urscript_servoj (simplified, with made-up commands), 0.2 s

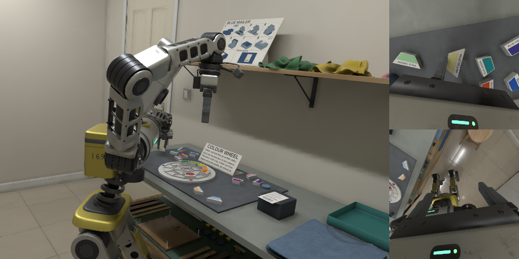R joints -8 144 54 96 -28 108 -132, 283 -190 450, 0 0 -100, 0 -100 0, 110. L joints 65 112 -99 51 -74 60 48, 41 820 60, -10 26 -96, 95 33 -1, 32. Torso joints 385. Base. Camera 268 -1121 598, -1 98 -20, 100 3 9
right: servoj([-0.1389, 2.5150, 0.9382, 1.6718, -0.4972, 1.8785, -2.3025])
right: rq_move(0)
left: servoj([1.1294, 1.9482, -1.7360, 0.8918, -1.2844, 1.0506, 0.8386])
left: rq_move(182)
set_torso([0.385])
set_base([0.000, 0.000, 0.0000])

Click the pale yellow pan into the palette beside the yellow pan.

left: servoj([1.0504, 2.0249, -1.5965, 1.1160, -1.3930, 1.0953, 1.0628])
left: rq_move(204)
set_base([0.000, 0.000, 0.0002])
